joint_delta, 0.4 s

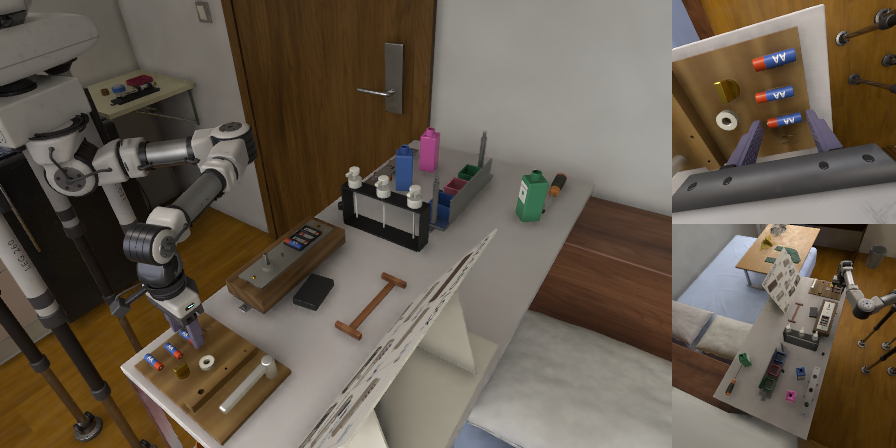R joints -35 92 90 121 89 89 20, 616 -181 21, 0 0 -100, -96 27 0, 60. Torso joints 618. Base. Camera 1146 -582 679, -34 73 -59, 93 37 -7

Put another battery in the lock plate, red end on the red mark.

R500500500500500500500460 B500500500
